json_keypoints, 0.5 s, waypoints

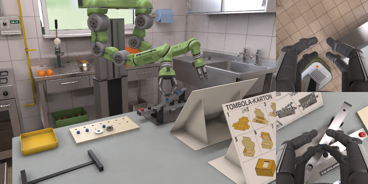R 614 -97 153, 39 -32 -86, -64 -77 0, 16, tips 18 -16 146, 18 16 147, -18 7 145, -18 -7 145. L 500 408 139, 24 24 -94, 71 -70 1, 17, tips 18 16 146, 18 -17 147, -18 -16 147, -18 17 147. Base. Camera 1433 -992 554, -73 61 -31, 64 77 -1
{"right": {"points": [567.7, -58.8, 257.0, 625.9, -83.3, 153.3, 602.7, -111.4, 153.3], "thumb": [18.2, -16.1, 146.4], "index": [18.4, 16.3, 146.7], "middle": [-18.4, 6.9, 145.1], "ring": [-18.4, -6.6, 145.1]}, "left": {"points": [470.2, 379.9, 251.5, 512.8, 395.3, 138.8, 486.3, 421.5, 138.5], "thumb": [18.4, 16.3, 146.3], "index": [18.4, -17.0, 146.7], "middle": [-18.4, -16.5, 146.6], "ring": [-18.4, 17.0, 147.0]}, "base": [0.0, 0.0, 0.000]}

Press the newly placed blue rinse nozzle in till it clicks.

{"right": {"points": [566.9, -59.1, 249.6, 625.1, -83.5, 145.9, 601.9, -111.7, 146.0], "thumb": [18.2, -16.0, 146.4], "index": [18.4, 15.8, 146.7], "middle": [-18.4, 5.1, 144.4], "ring": [-18.4, -4.5, 144.5]}, "left": {"points": [470.0, 379.7, 251.5, 512.4, 395.4, 138.8, 486.3, 421.4, 138.6], "thumb": [18.4, 16.1, 146.3], "index": [18.4, -17.1, 146.7], "middle": [-18.4, -17.0, 146.8], "ring": [-18.4, 16.7, 146.9]}, "base": [0.1, 0.1, 0.000]}
